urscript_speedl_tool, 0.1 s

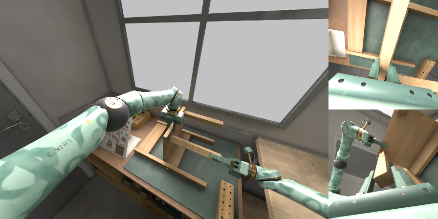R 228 476 280, -89 0 46, 27 81 52, 45. L 42 460 440, -1 100 -1, 89 0 -46, 20. Base. Head 3 36. Camera 735, 0 59 80, 100 0 0

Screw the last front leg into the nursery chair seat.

speedl(in_tool([0.000, 0.000, 0.000, 0.02, 0.01, -0.08]), a=5) # right
rq_move(244) # right
speedl(in_tool([0.000, 0.000, 0.000, 0.00, 0.00, 0.00]), a=5) # left
rq_move(255) # left
set_base([0.000, 0.000, 0.00])
set_head([0.00, 0.00])
